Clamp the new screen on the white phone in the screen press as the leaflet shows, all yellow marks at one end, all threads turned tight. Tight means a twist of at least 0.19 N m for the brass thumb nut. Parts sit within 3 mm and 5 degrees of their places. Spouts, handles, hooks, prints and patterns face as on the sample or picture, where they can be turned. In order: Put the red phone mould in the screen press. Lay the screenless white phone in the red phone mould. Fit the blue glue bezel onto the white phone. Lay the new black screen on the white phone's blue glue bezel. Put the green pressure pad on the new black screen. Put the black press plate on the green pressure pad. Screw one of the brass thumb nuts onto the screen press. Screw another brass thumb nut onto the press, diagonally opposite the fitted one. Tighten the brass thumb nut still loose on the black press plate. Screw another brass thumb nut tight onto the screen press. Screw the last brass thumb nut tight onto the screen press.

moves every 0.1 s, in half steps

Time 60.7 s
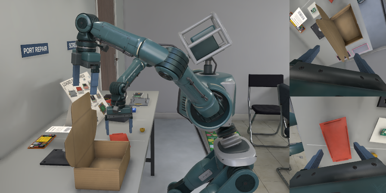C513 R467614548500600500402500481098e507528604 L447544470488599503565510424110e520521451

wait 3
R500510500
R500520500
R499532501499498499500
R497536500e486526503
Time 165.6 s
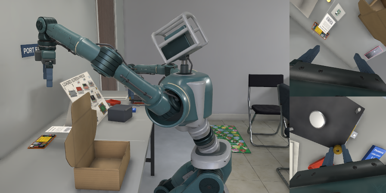C513 R477613715500600500543500409026e545558683 L403544506489599506542510410110e468520469

R501500499497608500500
R500500500497594500500e496492499
R500500500497558500500
hold
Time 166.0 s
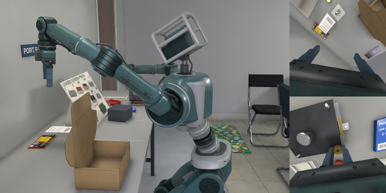C513 R477613715500600501490501400026e544557683 L403544506489599506542510410110e468520469

R500500500499504501500
hold
hold
R500500500499500501512
hold
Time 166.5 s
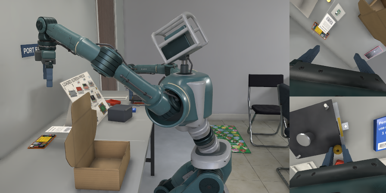C513 R477613715500600500488500401030e544557683 L403544506489599506542510410110e468520469

hold
hold
hold
hold
R500486500
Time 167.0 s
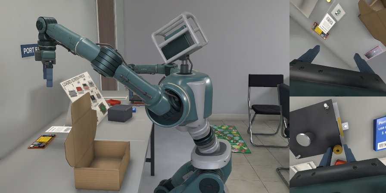C513 R477613715500600500488500401038e545557683 L403544506489599506542510410110e468520469

R500468497500498500503
R496444482500490500500
R490434459500478500500
R479444427500458500500
